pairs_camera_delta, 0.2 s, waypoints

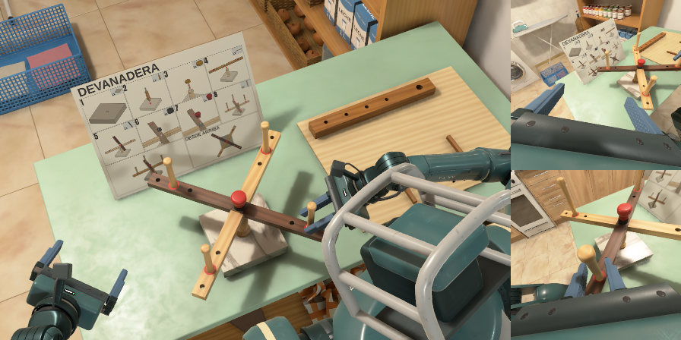R 111 105 1270, -75 49 43, -20 -80 56, 32. L -286 160 1059, 12 -45 88, 89 44 10, 110. Base. Camera 1291, -4 -56 -83

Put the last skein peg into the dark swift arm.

R: position x=+14 y=-9 z=-8 | base forward=+0 left=+0 turn_left=+0.0
